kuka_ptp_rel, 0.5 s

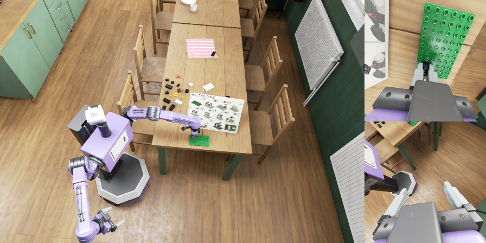R joints 170 6 -48 84 87 -134 -70, 400 -422 1082, 17 62 -76, 96 -27 0, 94. L joints 133 -7 -30 87 50 -66 3, 542 382 774, 0 0 -100, 35 -94 0, 14. Torso joints 552. Base. Camera 786 -542 2431, -19 51 -84, 91 41 4

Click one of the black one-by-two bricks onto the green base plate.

R: PTP_REL {A1 0.16, A2 0.04, A3 -0.27, A4 0.28, A5 -0.09, A6 0.00, A7 -0.37}
L: PTP_REL {A1 1.39, A2 -1.10, A3 -0.91, A4 0.72, A5 1.17, A6 -1.39, A7 -0.04}
L: GRIP(29.3)
SET_torso({t1 0.9})
